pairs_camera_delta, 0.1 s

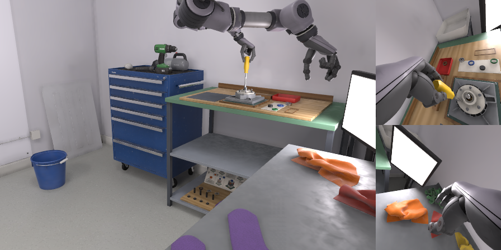R 442 -165 1005, -2 96 29, 100 2 -1, 53, tips 15 13 124, 24 81 125, 5 81 126, -11 40 66, -27 38 59. L 367 -400 1827, -3 97 25, -99 0 -10, 21, tips 16 -25 124, 22 -61 126, 5 -61 124, -12 -43 55, -28 -40 51. Base. Camera 1243, 1 -96 -29

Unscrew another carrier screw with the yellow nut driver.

R: position x=+0 y=+0 z=-1 rotation rx=-0.1 ry=+0.0 rz=+0.0 grip=+1 thumb thumb_x=+1 thumb_y=-1 thumb_z=+0 index index_x=+0 index_y=+0 index_z=+0 middle middle_x=+0 middle_y=+0 middle_z=+0 ring ring_x=+0 ring_y=+0 ring_z=+0 little little_x=+0 little_y=+0 little_z=+0 | L: position x=+1 y=-2 z=+0 rotation rx=-1.3 ry=+25.5 rz=+7.2 grip=-14 thumb thumb_x=+5 thumb_y=-39 thumb_z=-17 index index_x=-2 index_y=+20 index_z=-9 middle middle_x=+0 middle_y=+20 middle_z=-12 ring ring_x=+0 ring_y=+0 ring_z=+0 little little_x=+0 little_y=+0 little_z=+0
